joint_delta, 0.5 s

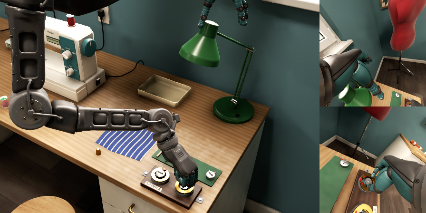R joints 3 26 -52 92 -20 -61 77, 400 -132 55, 0 -1 -100, 97 -22 0, 12, tips 15 27 124, 16 65 125, 6 43 73, -10 40 65. L joints 107 28 -99 135 68 -103 150, 393 49 514, 18 -21 -96, -76 -65 0, 96, tips 15 12 123, 21 -106 124, 4 -106 125, -13 -107 122. Torso joints 563. Base. Camera 716 -788 917, -42 67 -62, 85 53 0

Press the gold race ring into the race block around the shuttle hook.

R500498500494498504502504t499497501i499505501m500500501r500500501 B500500500
